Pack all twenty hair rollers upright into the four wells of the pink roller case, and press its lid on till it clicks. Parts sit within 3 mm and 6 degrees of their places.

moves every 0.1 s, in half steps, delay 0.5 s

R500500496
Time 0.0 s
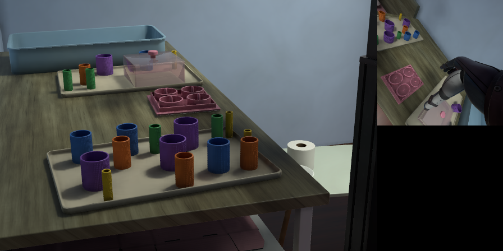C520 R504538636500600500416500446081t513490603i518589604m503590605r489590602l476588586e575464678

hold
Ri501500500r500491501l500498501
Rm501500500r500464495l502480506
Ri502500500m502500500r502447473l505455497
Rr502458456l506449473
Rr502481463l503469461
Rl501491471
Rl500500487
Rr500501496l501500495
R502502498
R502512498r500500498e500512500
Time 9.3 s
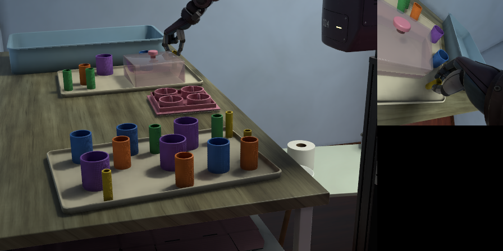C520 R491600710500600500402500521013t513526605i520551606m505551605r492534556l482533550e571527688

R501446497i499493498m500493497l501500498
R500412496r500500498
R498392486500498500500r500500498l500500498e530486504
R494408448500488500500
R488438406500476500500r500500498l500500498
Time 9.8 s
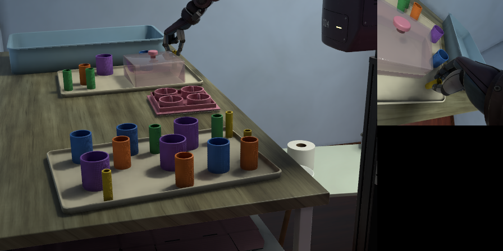C520 R491600710500600500402500521010t513528604i520550605m505550605r492534554l482533549e571527688

R486462381499470498500
R486472372499468498500i499494498r500500498l500501498
R490486371500466500500
R493498369500466500500
R495512368497466499500r500501499l500501499
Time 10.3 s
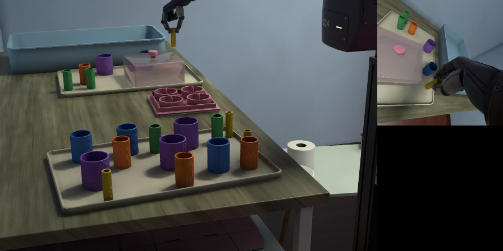C520 R490578703499600500401499516009t513528604i520549605m506550605r492534551l482533546e579523689

R498522369497466499500
R501526368498466501500
R504524369500466500500
R507524370499466498500t502512496r500501499
R507524371499468498500
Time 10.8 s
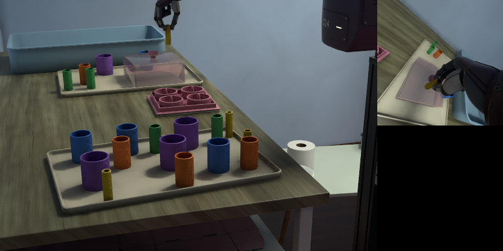C520 R487573671500600501401500486009t513528604i521549605m506550605r492534549l482534544e574524689

R510524372498468501500
R514524375498468501500
R517522387500470500500
R514522401500474500500e446528468
R510524434500482500500
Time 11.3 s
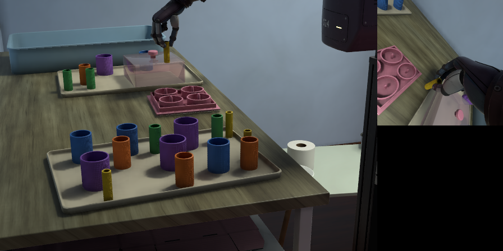C520 R488579640500600501409500460009t513528604i521549605m506550605r492535548l482535543e564529686

R506522460498490501500
R505514482
hold
hold
R502500499
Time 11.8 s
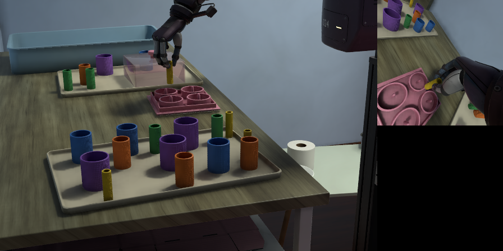C520 R491586607500600501424500435009t514528604i521549605m506550605r492535547l482535543e546539677

hold
hold
hold
R502500499
hold
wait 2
